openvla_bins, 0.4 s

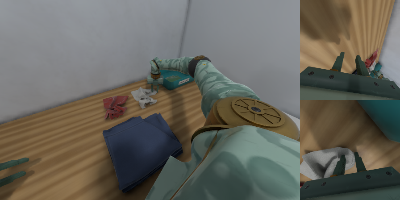R 38 -73 780, 0 74 67, 100 3 -3, 27. L -450 236 348, 16 14 98, 10 -99 12, 35. Base. Head -52 42. Camera 1260, 0 -74 -67

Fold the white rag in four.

123 128 128 128 129 127 20 128 128 128 128 128 128 81 128 128 128 128 128
